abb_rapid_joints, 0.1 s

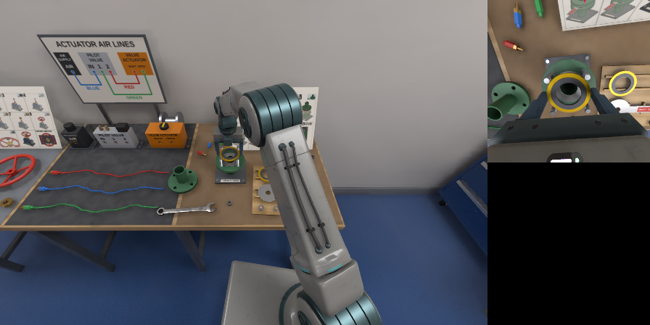R joints -33 45 -4 79 4 55 19, 583 307 130, 0 0 -100, 14 -99 0, 85. Torso joints 534. Base. Camera 1 162 741, 65 10 -75, 14 -99 0
MoveAbsJ [-32.9,45.4,-4.3,79.5,4.1,55.2,19.3], vmax, fine, tool0;
g_MoveTo 85.1;
Set_torso [533.7];
Set_base [0.0,0.0,0.0];

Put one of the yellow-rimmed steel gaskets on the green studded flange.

MoveAbsJ [-32.9,46.4,-4.2,80.1,4.1,53.5,19.3], vmax, fine, tool0;
g_MoveTo 75.1;
Set_base [-0.1,0.0,0.0];
